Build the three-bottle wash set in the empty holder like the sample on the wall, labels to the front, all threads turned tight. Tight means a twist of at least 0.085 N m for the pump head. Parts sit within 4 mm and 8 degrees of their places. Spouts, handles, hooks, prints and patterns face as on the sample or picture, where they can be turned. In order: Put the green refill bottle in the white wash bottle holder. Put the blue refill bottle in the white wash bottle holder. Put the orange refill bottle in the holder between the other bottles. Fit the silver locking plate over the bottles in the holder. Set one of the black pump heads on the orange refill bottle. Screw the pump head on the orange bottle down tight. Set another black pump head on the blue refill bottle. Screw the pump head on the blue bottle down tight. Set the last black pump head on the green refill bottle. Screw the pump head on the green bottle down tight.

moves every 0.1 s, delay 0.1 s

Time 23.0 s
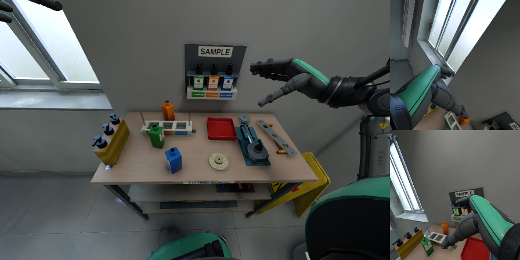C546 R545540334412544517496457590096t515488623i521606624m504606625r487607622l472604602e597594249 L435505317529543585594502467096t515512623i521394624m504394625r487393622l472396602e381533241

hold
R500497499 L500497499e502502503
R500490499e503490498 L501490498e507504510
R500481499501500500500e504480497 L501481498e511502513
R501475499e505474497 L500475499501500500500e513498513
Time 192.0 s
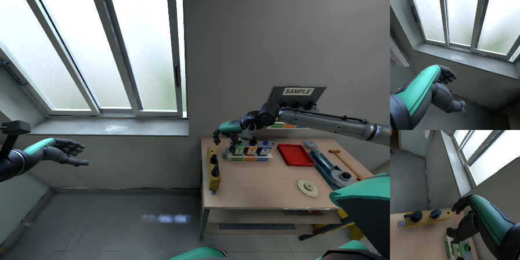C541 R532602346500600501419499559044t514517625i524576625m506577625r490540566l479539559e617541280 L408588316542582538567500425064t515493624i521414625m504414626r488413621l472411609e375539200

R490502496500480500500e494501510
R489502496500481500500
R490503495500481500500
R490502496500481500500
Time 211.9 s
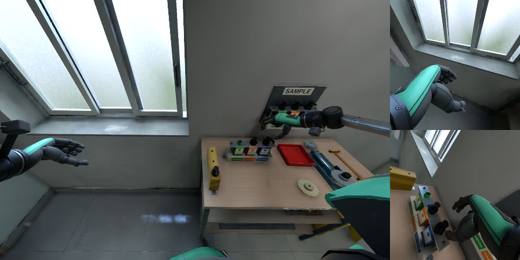C541 R592604369483597519433474570057t515510624i524582625m507582625r490540566l479539560e623536267 L408588316542582538567500425064t515493624i521414625m504414626r488413621l472411609e375539199

R499499496490506491500t500501500
R499499497491505492500
R500499497492504493500
R499500498494504495500
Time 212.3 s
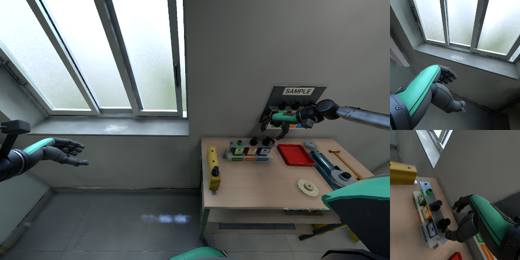C541 R592604367496600507437492577056t515511624i524582625m507582625r490540566l479539560e623535267 L408588316542582538567500425064t515493624i521414625m504414626r488413621l472411609e375539200

R500500499496511497500
R500500499498523499500
R500499499499533500500
R499499499500536500500
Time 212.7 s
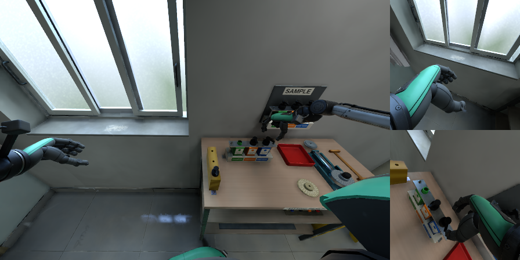C541 R593604366500600501456499590056t515511624i524582625m507582625r490540566l479539560e623535266 L408588316542582538567500425064t515493624i521414625m504414626r488413621l472411609e375539199

R499499500500536500500
R499500500500538500500
R500500501500542500500
R500500501500545500500
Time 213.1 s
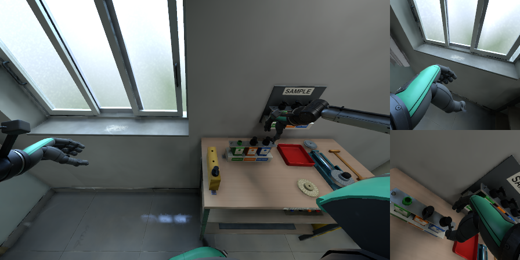C541 R592604366500600500509500600056t515511624i524582625m507582625r490540566l479539560e623533265 L408588316542582538567500425064t515493624i521414625m504414626r488413621l472411609e375539200

R500500501500547500500
R501499500501539500500
R504499496500524500500
R507500493500512500500
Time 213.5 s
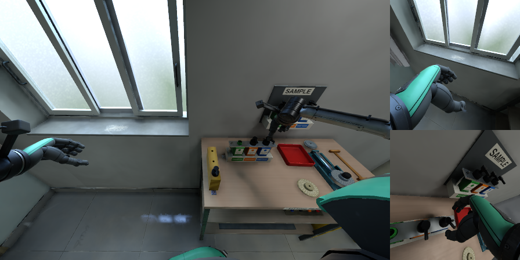C541 R593604366500600501563499578056t515511624i524582625m507582625r490540566l479539560e621538273 L408588316542582538567500426064t515493624i521414625m504414626r488413621l472411609e375539199

R509500490499508500500
R510500489499507500500
R508500490500506500500
R505500493500505500500
